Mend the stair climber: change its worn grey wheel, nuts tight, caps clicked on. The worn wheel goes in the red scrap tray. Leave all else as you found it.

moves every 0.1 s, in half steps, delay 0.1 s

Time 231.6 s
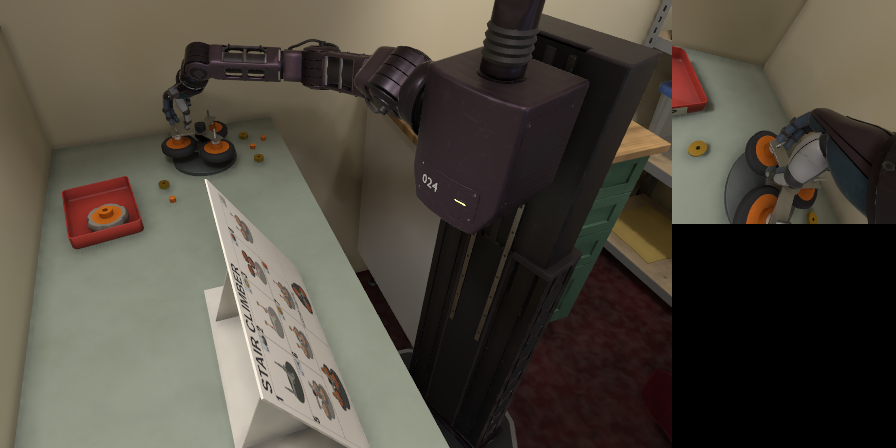C540 R403650518500600500419500558033t513517604i520562605m505562605r492534553l482533549e492607506

R458564416499476501500r500500502
R466578434499480501500
R476580454499486501500
R486572473499492501500
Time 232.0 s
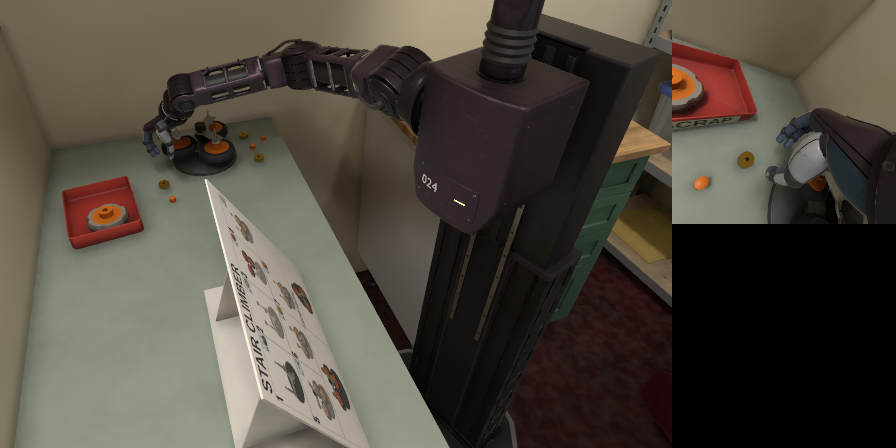C540 R395664503501600500411500545033t513517604i520562605m506562605r492534556l482533550e483604501

R495558483499496501500
R499544490
R502524496
hold
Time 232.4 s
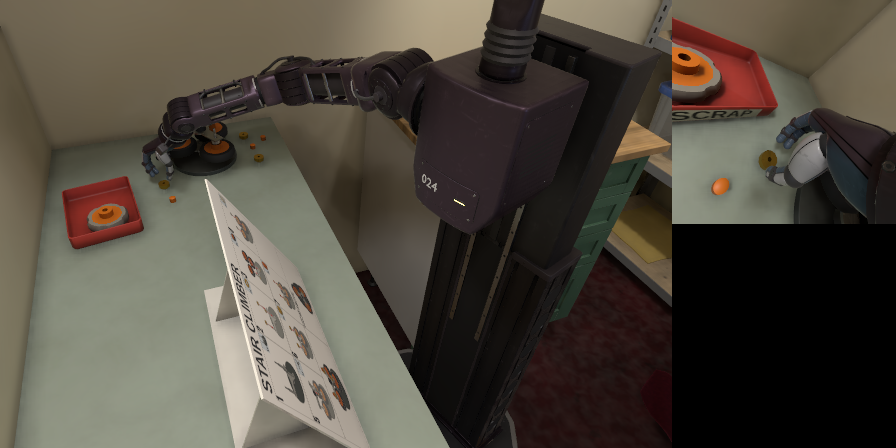C540 R394675500500600499410501543033t513517604i520562605m506562605r492534556l482533550e480611497

hold
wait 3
R503496500
hold
hold
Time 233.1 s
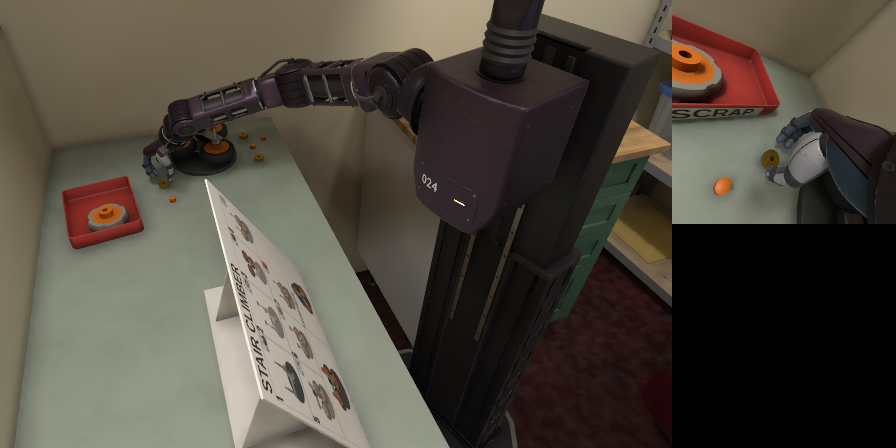C540 R394675500500600499410500543033t513517604i520562605m506562605r492534556l482533550e480612496

hold
R503512500
R503524500
R504528499
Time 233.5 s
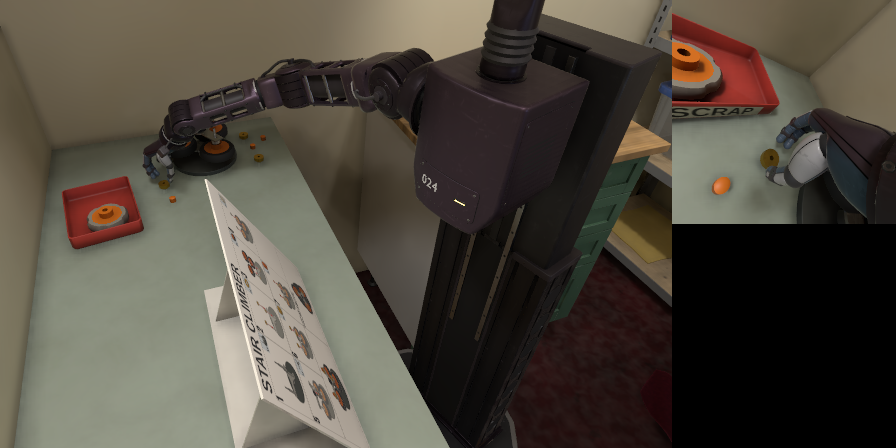C540 R394676501500600499410500543033t513517604i520562605m506562605r492534556l482533550e480612496

R503522497t500505500i500495500m500495500
R502514496
R501508499i500494500m500495500
Rt500504500i500495500m500495500
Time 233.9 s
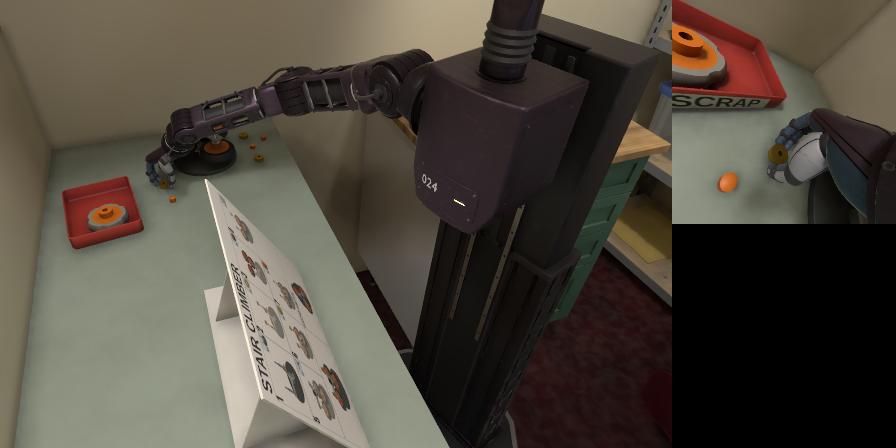C540 R394681500500600499410500543024t513521604i520558605m506558605r492534556l482533550e480616494

R501500499500498500500t500502500i499499500m500499500
Rt500504499i499498499m499499499r500500499
R503498497t501508498i499497499m499497499r500500497l500500498
R501492499m500497499l501500498
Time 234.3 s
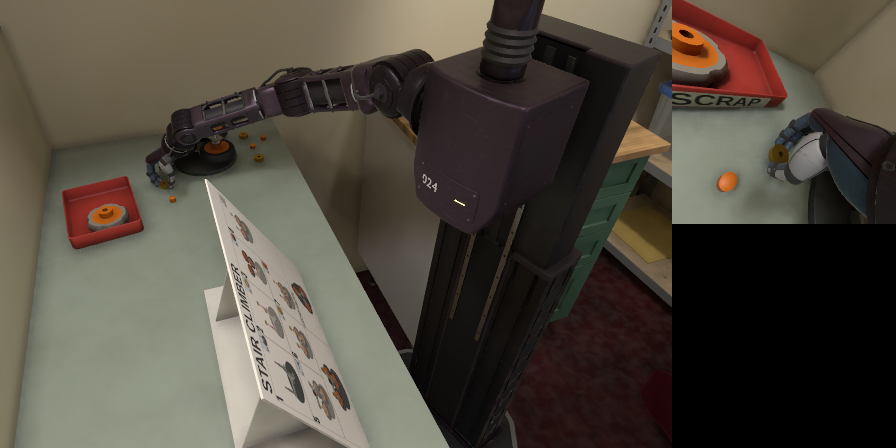C540 R394681501500600499409500542021t513522604i520556605m505556605r492534555l482533550e480616494

R501486499t500508498i500495499m500495499l501500498
R503474500t500508498r500500498l501500498
R503462503t500509498i499494499m500495498r500500498
R504442513500502500500i499495499r499500498l500500498
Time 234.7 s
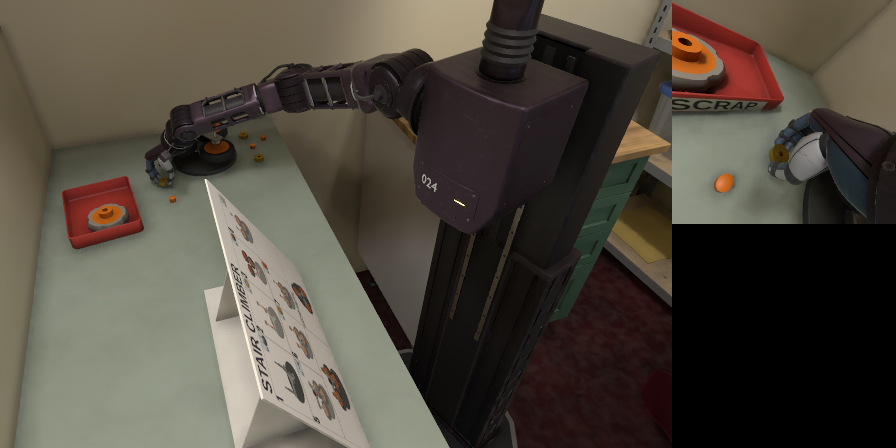C540 R394678501500600499409500542020t513523604i520555605m505556605r492534552l483533547e480614495

R506426524500504500500r499500498l500500498
R510414543501506499500r500500498
R512410557500506500500t501511497r500501498l500501498
R513414573500506500500i499495498m500495498r500501498
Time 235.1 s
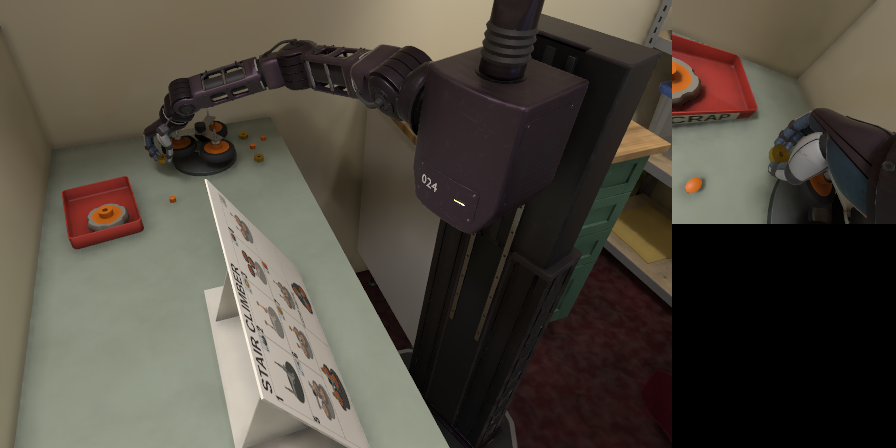C540 R395663508500600500411500545020t513523604i520554605m505555605r492534550l482533545e481603500

R517426583500508500500t501512497
R517446583501508499500m500494498r500501499l500501499
R514466571501508499500
R509488551
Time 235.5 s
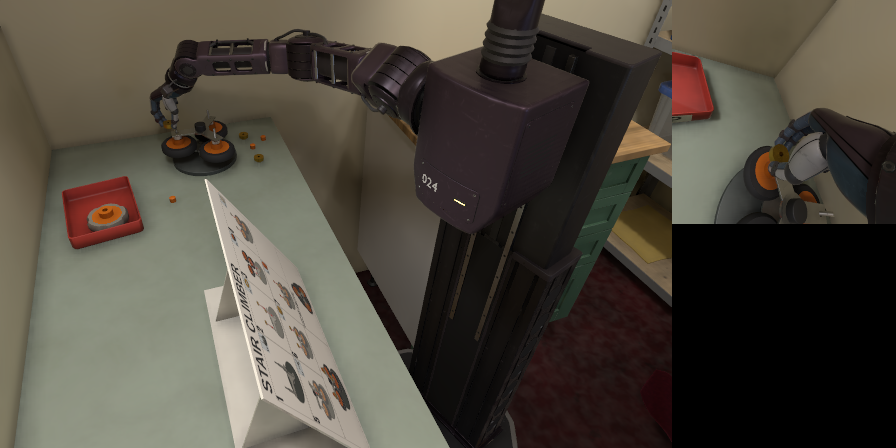C540 R397650524500600499413501549019t513523604i520555605m506555605r492535548l482534543e485601504

R507502531501504501500
R505506514
hold
hold
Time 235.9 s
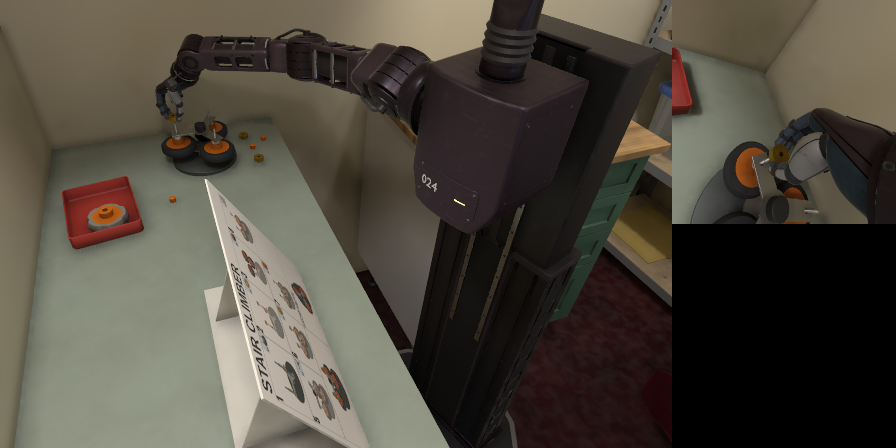C540 R398650530500600499414500551019t513523604i520555605m506555605r492535548l482534543e485601504

hold
hold
hold
R503498494
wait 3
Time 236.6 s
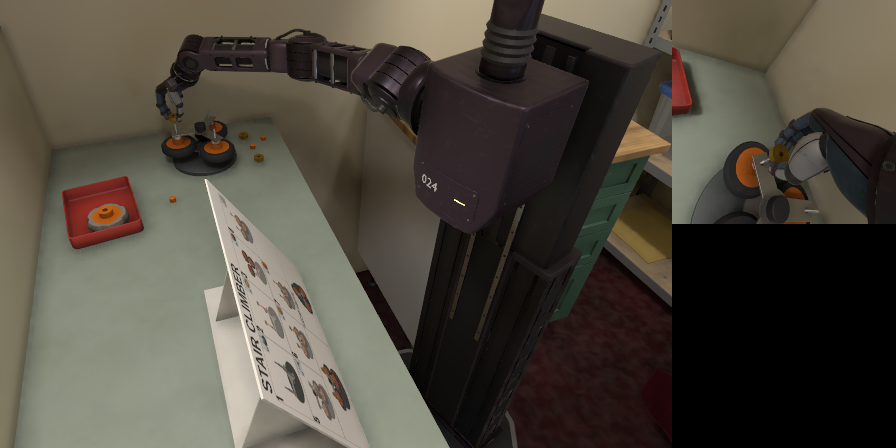C540 R398650530500600500414500551019t513523604i520555605m506555605r492535548l482534543e485601504

Re497508497
Re496522493
Re496536487
Re494538484
Re489540480
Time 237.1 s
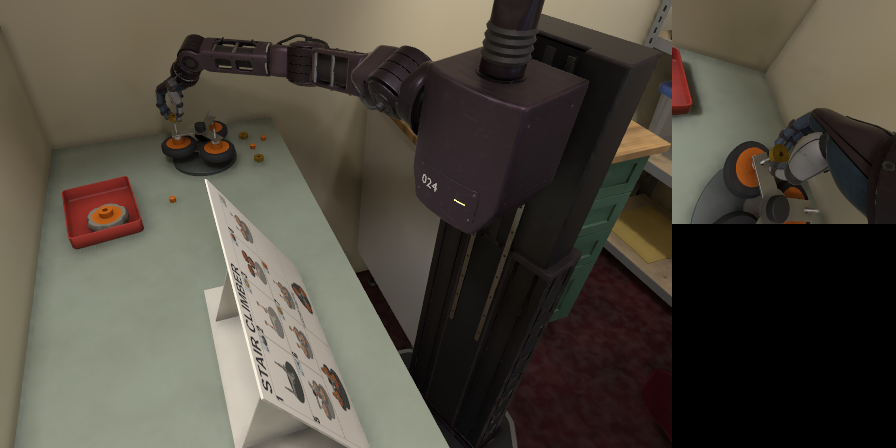C540 R398650530500600500414500551019t513523604i520555605m506555605r492535548l482534543e485605503

Re490538477
Re486538473
Re483536470
Re480534467
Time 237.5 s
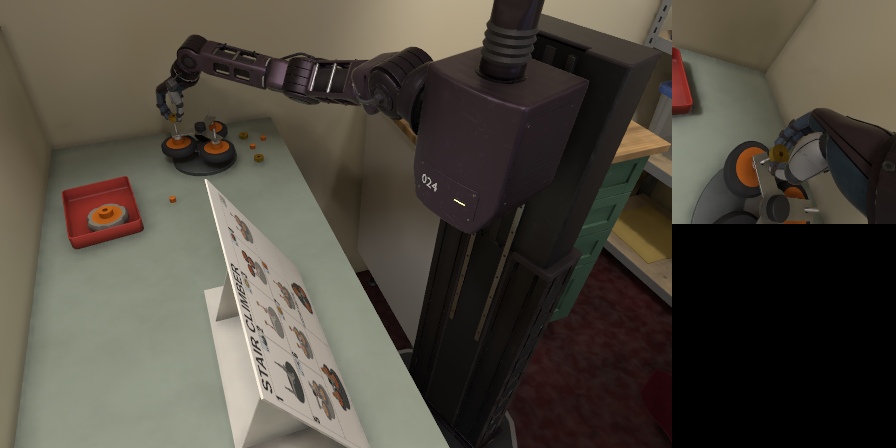C540 R398650530500600500414500551019t513523604i520555605m506555605r492535548l482534543e483613498

Re479526468
hold
hold
R503500497
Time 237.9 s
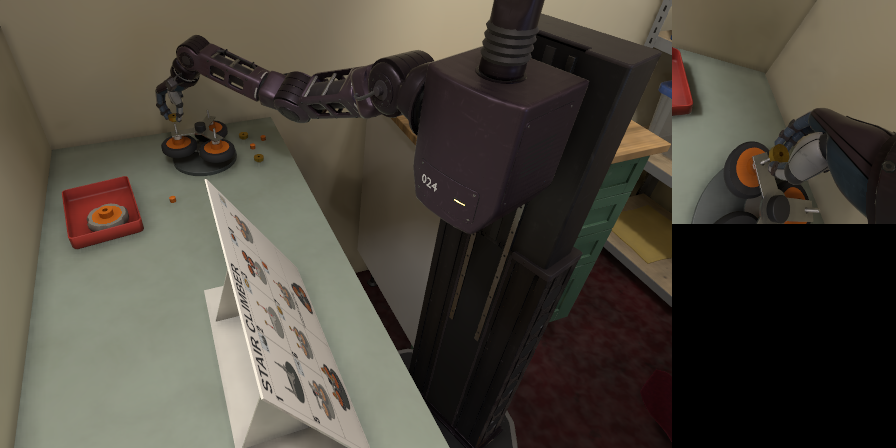C540 R398650530500600499414500551019t513523604i520555605m506555605r492535548l482534543e480618493

hold
hold
R500502497
R497506497
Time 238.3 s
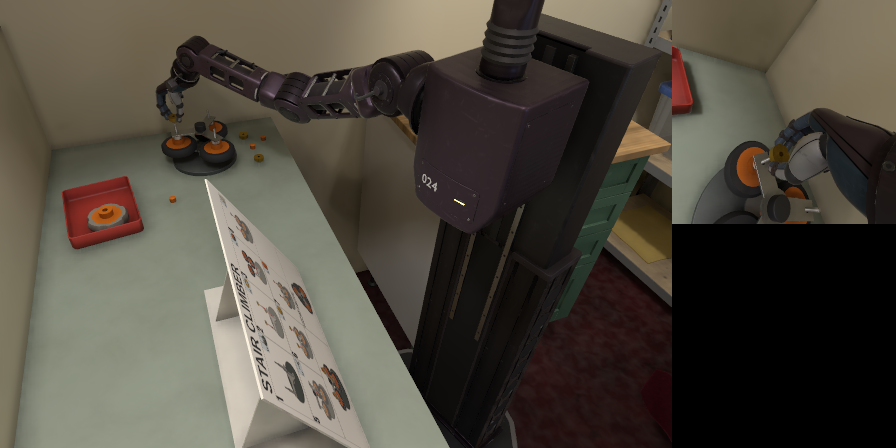C540 R398650529500600500414500551019t513523604i520555605m506555605r492535548l482534543e480618493

R497508497
R500508497
R503508497
R503508497
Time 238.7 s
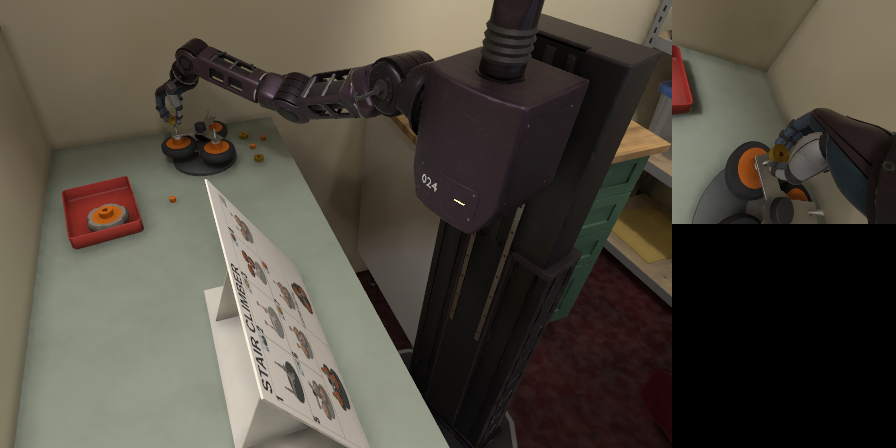C540 R398652529500600500414500551019t513523604i520555605m506555605r492535548l482534543e480618492

hold
R501504499
hold
hold
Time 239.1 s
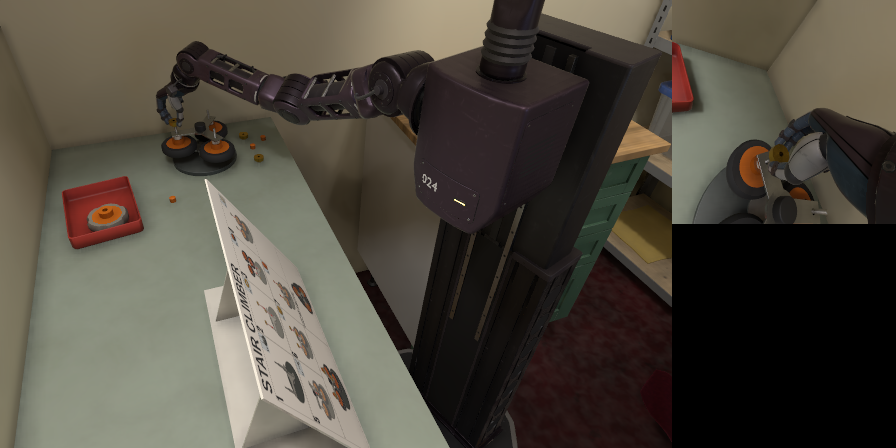C540 R398653530500600500414500551019t513523604i520555605m506555605r492535548l482534543e480619492

hold
R502506496t501517495i499492498m499491497r500501499l500501500
R502516496t501520493i499491497m499490496
R503520497
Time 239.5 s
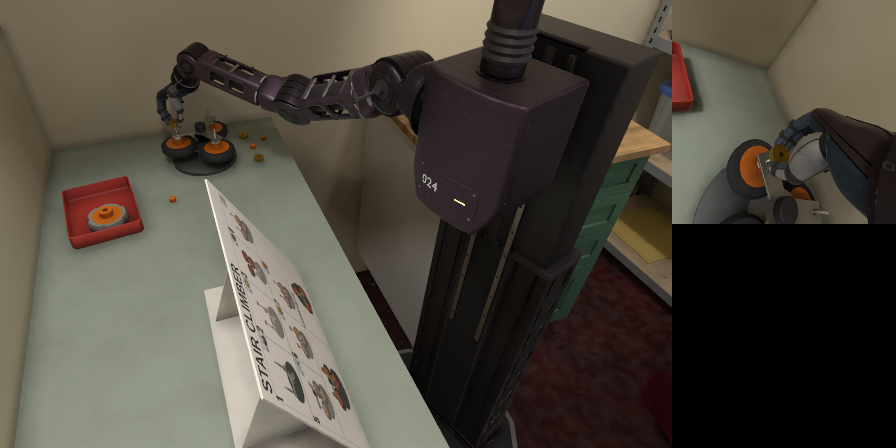C540 R398654529500600500414500551019t512523604i520554605m505555605r492536547l482535543e480619492

R501516499i499491498m500489496
R501510499
R501506499500508500500
R504504499500546500500
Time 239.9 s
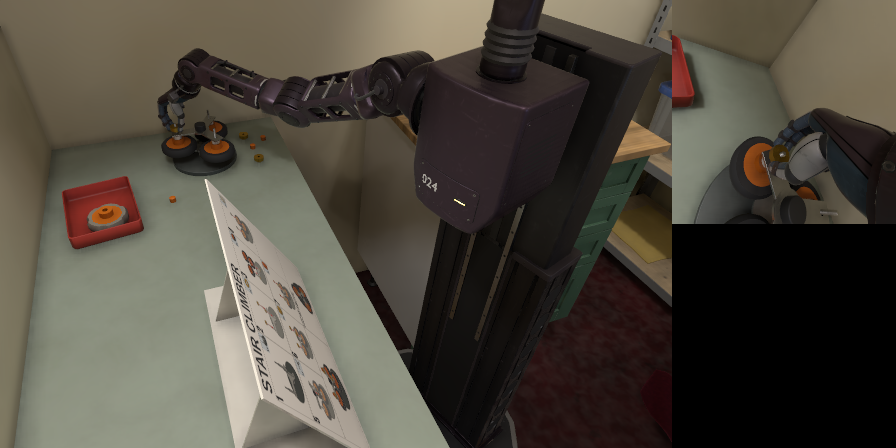C540 R398657529500600500414500551018t512523604i521553605m505555605r492536547l482535543e480620491

R503500497500588500500
R502498496501608499500
R502500496501608499500t502519494
R503498497500578500500t501509498i499496499m500495498
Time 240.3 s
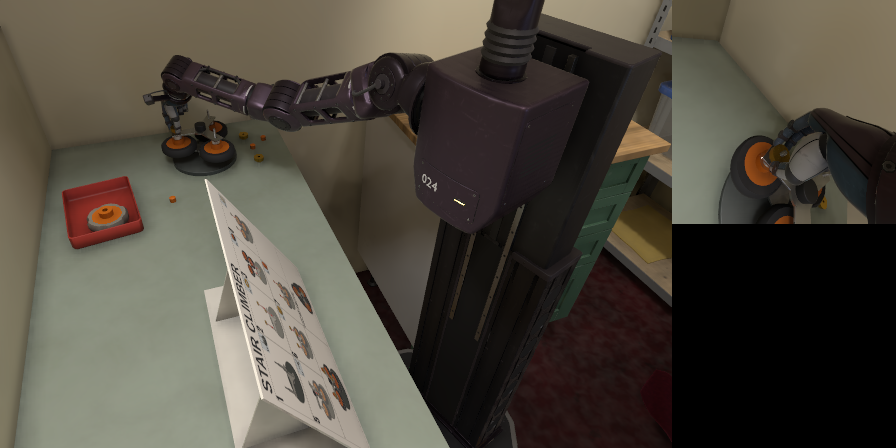C540 R398658529500600500456500590018t511524604i521553605m505555605r492536547l482535543e475620486

R503498497500538500500t501500500i500501500m500500501
R503498497500484500500t501498500i500503500m500502500
R504498499500436500500t501496500i500505500m500504500
R506498500500402500500t501506499i498496499m500495498r500498508l501497507
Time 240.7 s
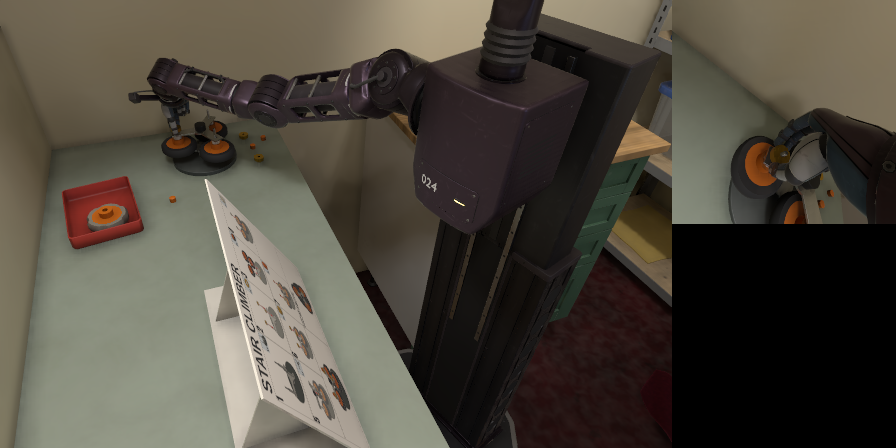C540 R398658529500600500470500595022t512522604i521555605m505558606r492536547l482535543e468615482

R506496500500384500500t502515497i498491498m500491497r500498506l501498505
R503496500500390500500t502522494i498487497m499488496r500499502l500499502
R501494499500430503500t502521493i498487496m499489496r500500498l500500498
R500496497500488503500i498487496l500500498
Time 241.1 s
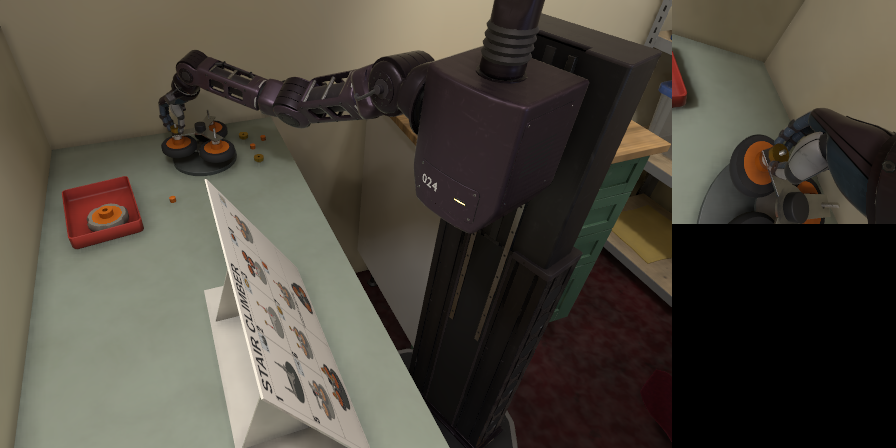C540 R398658530501600500414501551019t513524604i520555606m505554605r492534552l482533547e480620491

R502498496500554500500m500492497r500500498l501501498
R502498496499600499500t501516495i499490497m500495498r500500498
R502496496500616500500r500500498l500501498
R499496496503610500500t502514496i498491498
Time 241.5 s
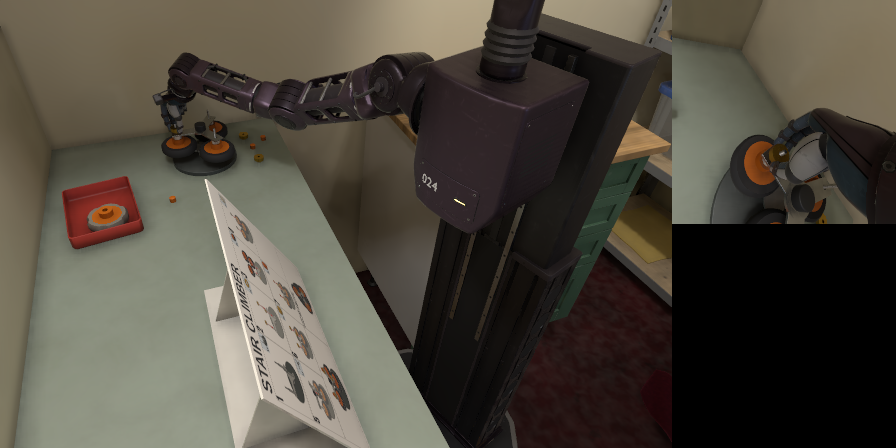C540 R398658530500600499441501581018t511524604i521555605m505555605r492534549l483534545e477620489

R500496497503576500500t502506499i499496499m500497499l500499500
Rt502499500i500501500m500501500r500500501l500500501
R503498497500474500500t502497500i500503500m500502500
R504498499500428500500t502496500i500505500m500504500
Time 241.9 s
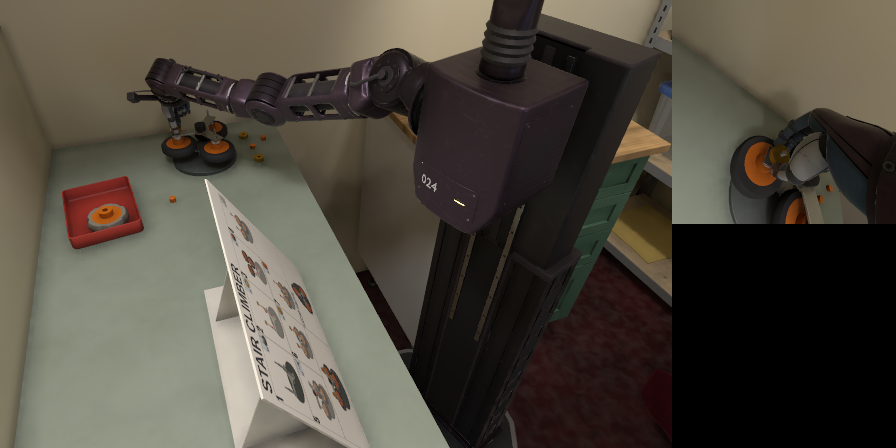C540 R398658529500600500479500598022t509522604i521555606m505556605r492534549l482534544e467614481

R506498500500398500500t501497500i500505500
R506498500500384500500i500503500
R503496500499382501500t502503500i499497500m501499500r500500506l500499505
R501496499499396501500t502510499i499493499m501495499r500500505l500499504
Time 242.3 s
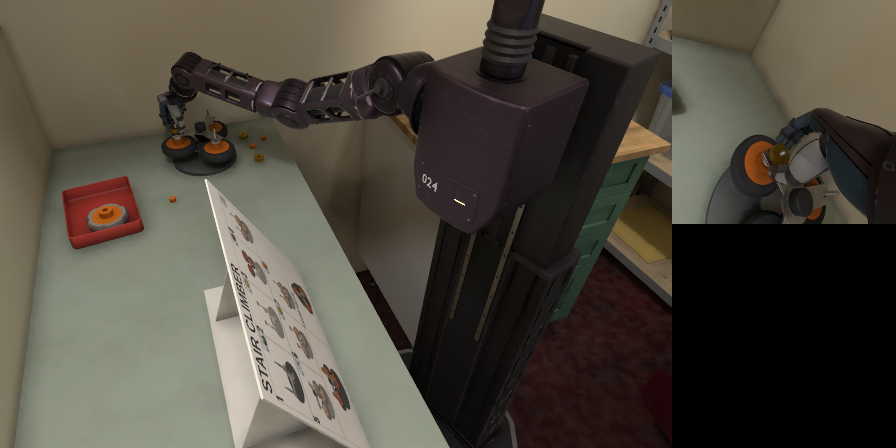C540 R398658529501600500420501560029t511519604i521560606m505560605r492534550l482534545e479621490

R500498497499408501500t501505500i499494500m500495500r499500504l500499504
R500498497499428501500t501501500i500498500m500499500
R501498499501458501500t501509498i499495499m500497499r500500499l501500500
R503498497501498501500t501518494i499492497m500494497r500500497l501500498
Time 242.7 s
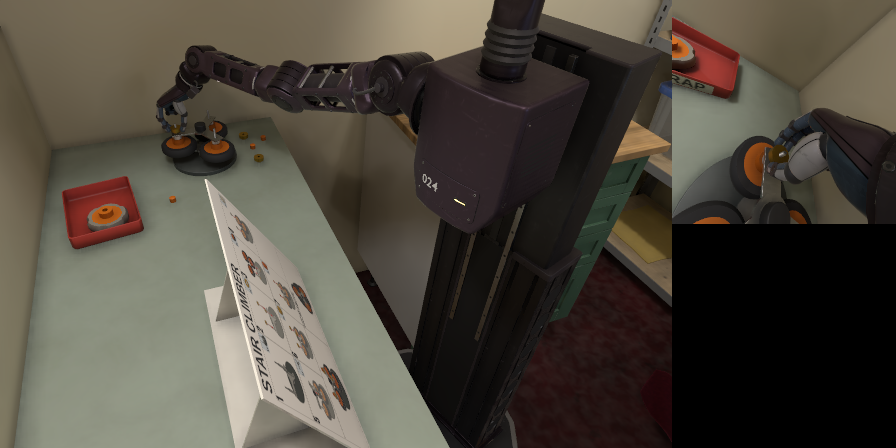C540 R398658530500600499400500506022t513521605i520555606m505556605r491534555l482533550e477612493

R502498496500544500500t500522493i499491497m500492497e520546495
R503498497500576500500t500520493i499492497r500500498l500500498
R503498497501600499500t501521493i498491497m499491497r500500498l500500498e507552475
R503498497501614499500r500500498
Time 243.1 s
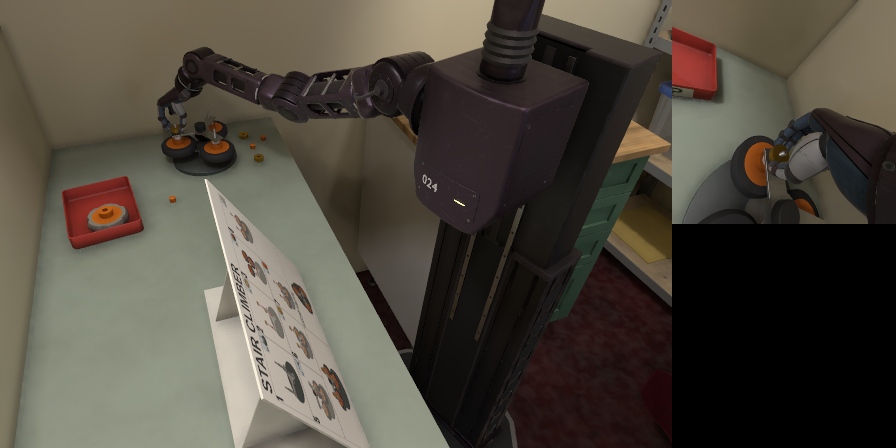C540 R398658529500600499407501538019t513524604i520554605m506556605r492534552l482533547e479618492

R501498499501618501500t501520493r500500498l501501498
R501498499501612501500
R503498497501600501500t501516495i499492498m500492497r500500498l500500499
R503496497501566499500t500506498i500497499m500497499r500500499
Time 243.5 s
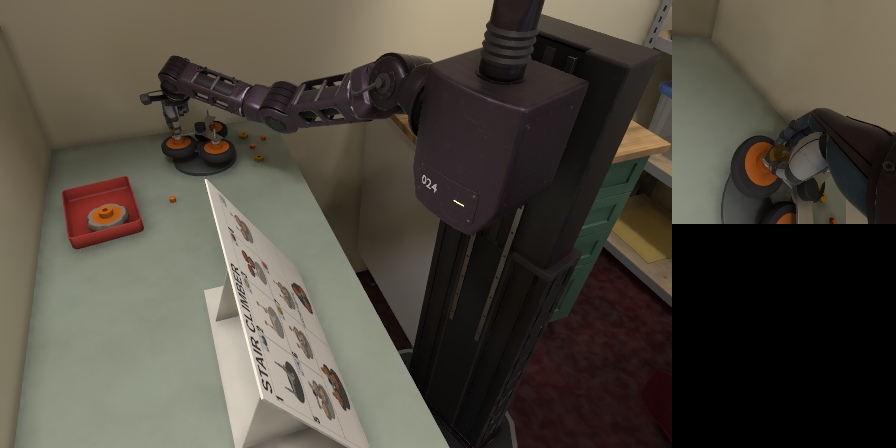C540 R398658529500600499462501592018t512524604i520554605m505556605r492534550l483534545e473620484

R503496497501522499500t500499500i500501500m500501500r500500501l500499501
R504498499500466500500t500497500i500503500m500503500
R504498499499420501500t501496500i500504500m500504500l500500501e557550538
R506498500499390501500
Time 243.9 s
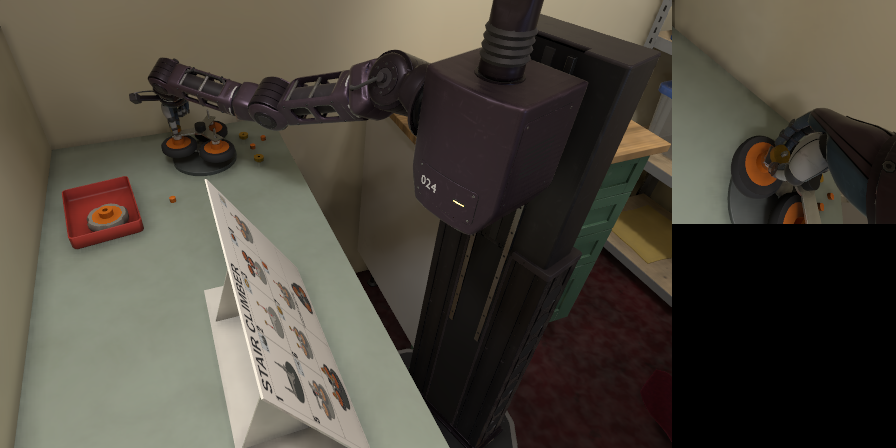C540 R398658529500600500465500594023t512522604i520556605m505559605r492534550l482533546e469616481

R506498500500378500500t500499500i500500501m501499500r500500503l500500502
R503498500501384501500t500505500i500496500m501496500r500500505l500500504
R500496500500396503500t500504500i500495500m500495500
R500496497499410501500t500504500m500495500
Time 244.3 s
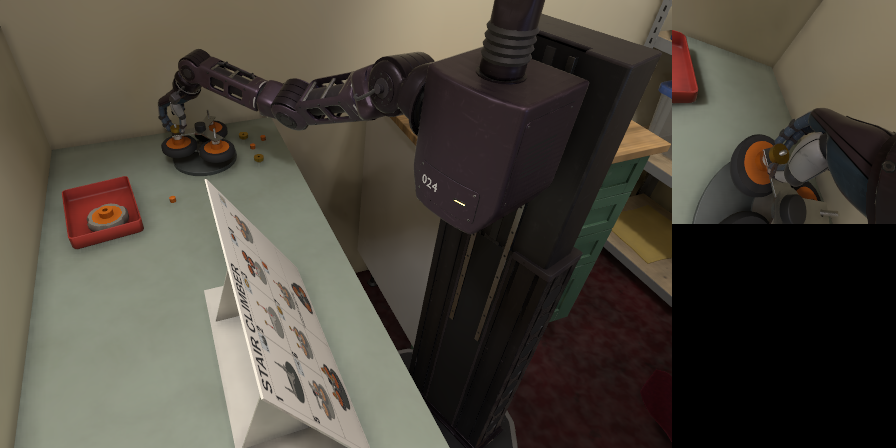C540 R398658530501600500409501541023t513522604i520557606m505558605r492534554l482533549e479621490

R500496497499432501500t500504499i499497499m500499499
R501496499t500513496i499494498m500497498r500500498l501500499
R503496497500510503500t501520493i499491497m500494497l501500498
R504496496501552501500t501521493i499491497m500493497r500500497
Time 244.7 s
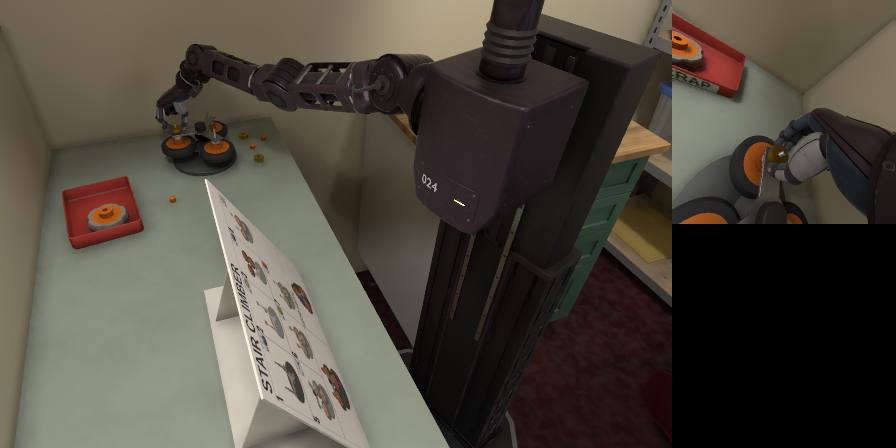C540 R398658530501600500400501505020t513522604i520555605m505555604r492534554l482533549e475611492

R503496497500580500500t502521493i498490497l501500498
R502496496500602500500m499493498r500500498l500500498
R502496496500616500500t504519494r500500498l500500498
R502498496501620501500i498489497r500500498l500500498
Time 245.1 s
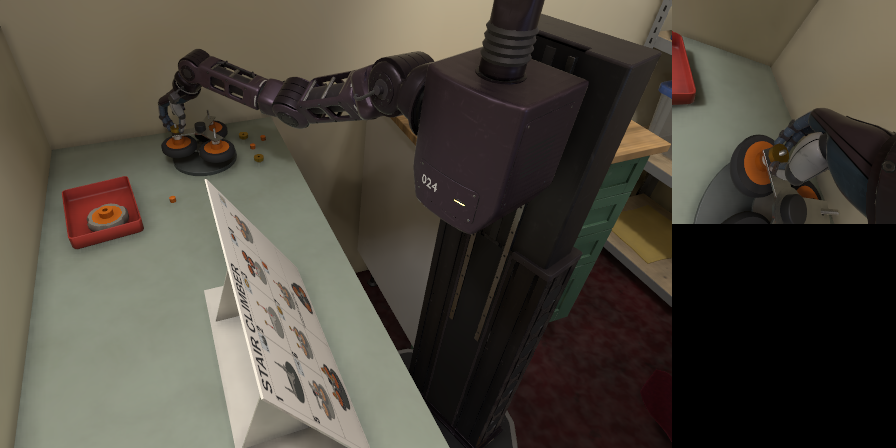C540 R398658530501600499419501558018t511524604i520555605m505555604r492534552l482533547e479620491

R500498497501616501500
R500496497503594500500t502512497i499493498m500496498
R502496496501556499500t500502500i500499500m500499500r500500501l500500501
R502496496500502500500t501499500i500502500m500502500
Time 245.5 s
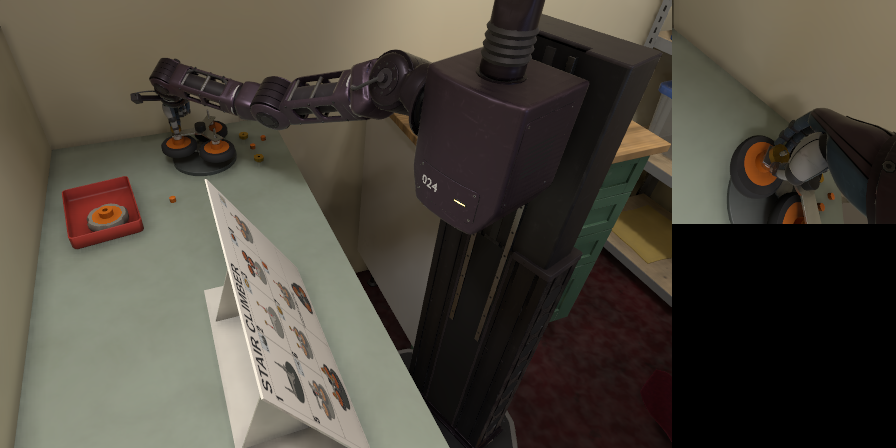C540 R398658530500600500477500597019t510523604i520555605m504555604r492533550l482533545e469616482

R503498497499446499500t501497500i500504500m500504500
R506500500499406499500i500504500
R506498500500386500500
R504498499499378501500t502505500i500495500m501497501r500500504l500500504
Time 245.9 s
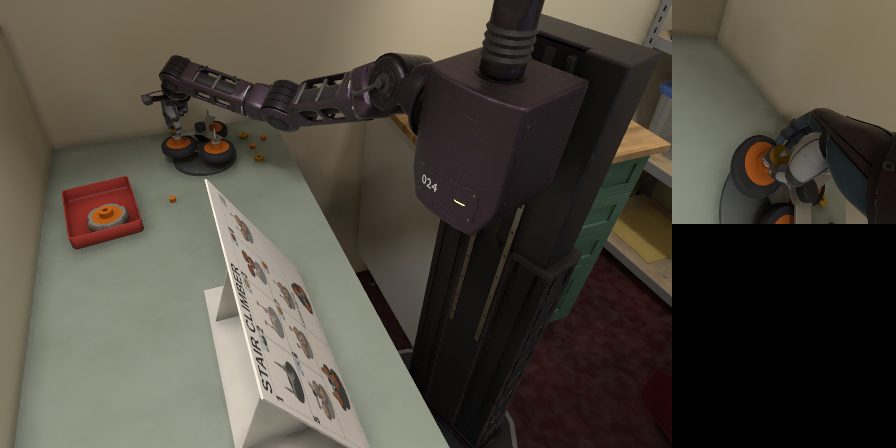C540 R398658529501600500441501581026t511520604i520559606m504559604r492533551l482533546e474620485

R501498499499388501500
R501498499500402503500m501496500
R500498497499416501500t500504499i500497499m500499499
R501498499499446501500t500512497i499493498m500496498r500501499l500500498
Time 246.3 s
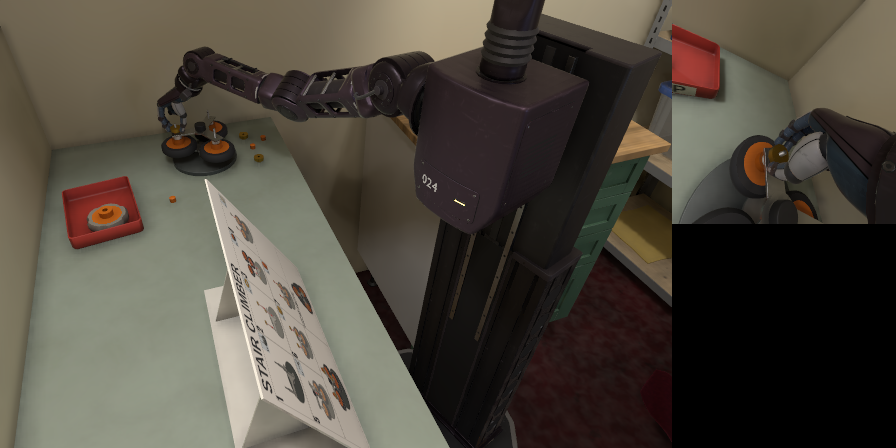C540 R398658530500600500402500520021t513522605i520556606m505556605r492533555l482533550e479617492

R503496500500482500500t501520493i499491497m500493497r500500497
R503498497500528500500t500522492m500493497l501500498
R503498497501566499500t499522492i499491497m500492497r500500498l501501498e527562491
R503498497503592500500t500521493r500500498
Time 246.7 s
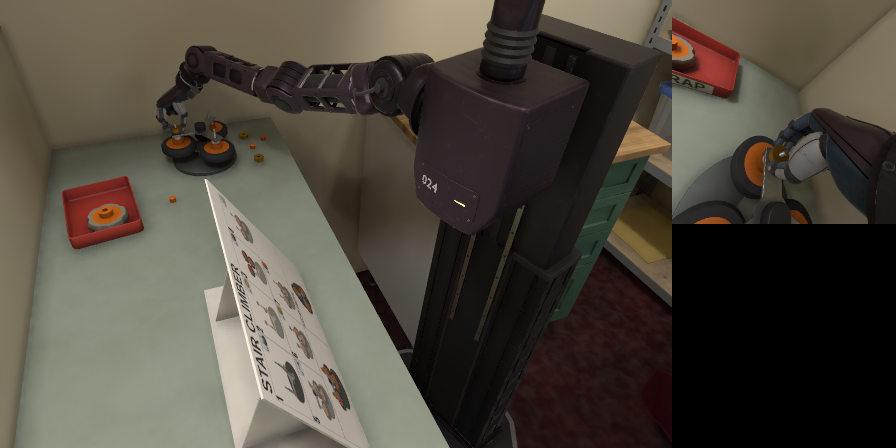C540 R398658529501600499401501517018t513524604i521553605m506555604r492534552l482533548e477613493

R501498499501610501500m499491497r500500498l500500498
R501498499501620501500r499500498l500500498
R501498499500616500500e444486445
R501498499501608499500t501519494i498492498r500500498
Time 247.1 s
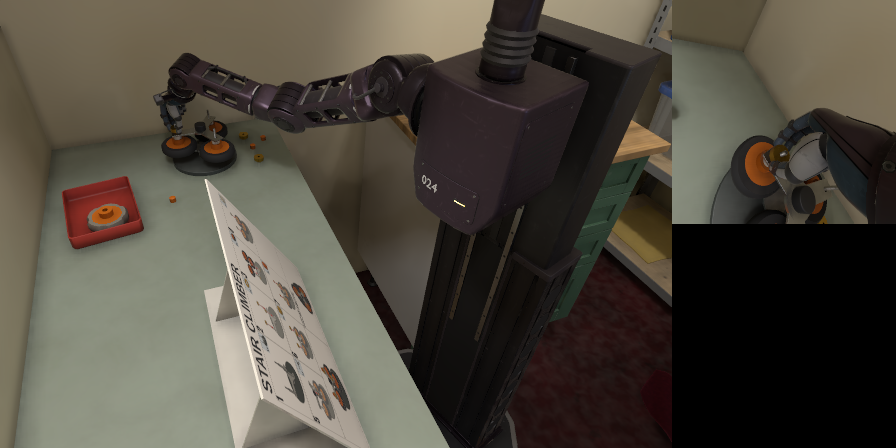C540 R398658529500600499440501580018t512524604i521553605m505556605r492534550l482534545e477622488

R503496497501578499500t500509498i499496499m500496499r500500499
R504496499503540500500t501500500i500501500m501500500r500500501l500500501
R504498499500484500500t501498500i500503500m500502500
R506498497500432500500t501496500i500505500m500504500r500500501
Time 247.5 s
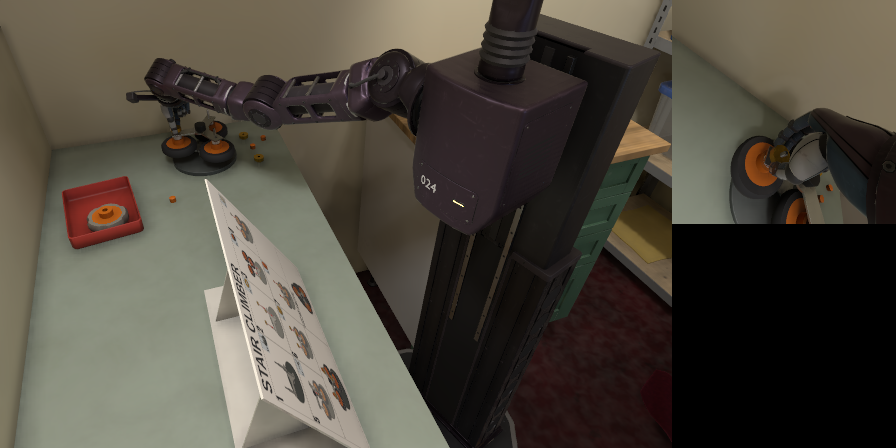C540 R398658530500600500480500598021t511522604i521554605m506557605r492534550l482534545e466614479

R506498500500396500500e563550542
R506498500500380500500t500497500i500503500m500501500
R503496500499380501500t500505500i499496500m500495500r500500505l500499504
R501496499500394503500m500495500
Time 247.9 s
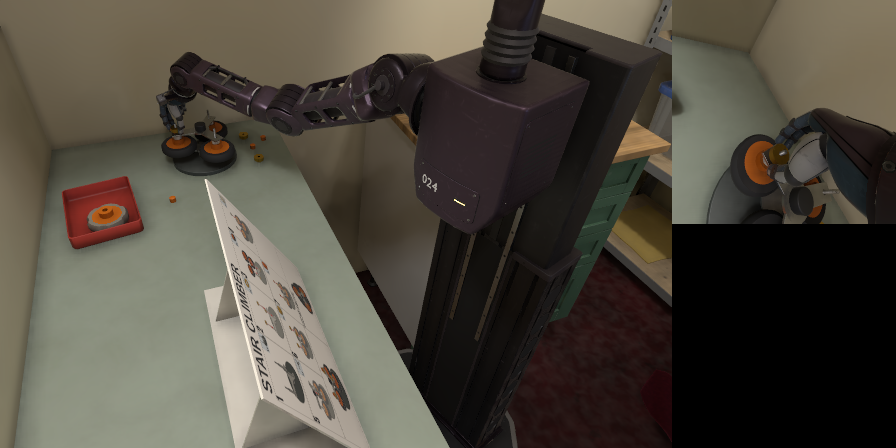C540 R398658529501600500421501561027t512519604i521559605m505560605r492533551l482534546e476622486

R500496500500408503500m500495500
R500498497500424503500t501505498m500499499
R501496499499454501500t500514496i499495498m500496498r500501498l501500499
Rt501521493i499491497m500493497r500500497l501500498
